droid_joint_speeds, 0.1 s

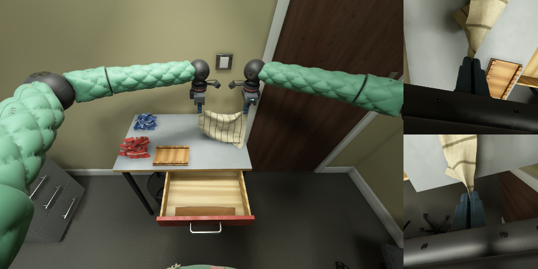R joints 83 45 -91 100 84 -85 -35, 803 -219 996, -1 0 -100, 100 0 -1, 3. L joints 84 27 -92 93 83 -85 -24, 815 8 992, 1 0 -100, -100 0 -1, 2. Torso joints 758. Base. Head 0 46. Camera 148 -2 1517, 69 0 -73, 0 -100 0

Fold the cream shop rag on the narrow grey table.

[0.11, -0.12, 0.09, -0.23, 0.11, -0.14, -0.13, 1.00, 0.10, 0.00, 0.09, -0.17, 0.11, -0.12, -0.18, 0.98, -0.001, 0.000, 0.000, 0.00, 0.00, 0.00]
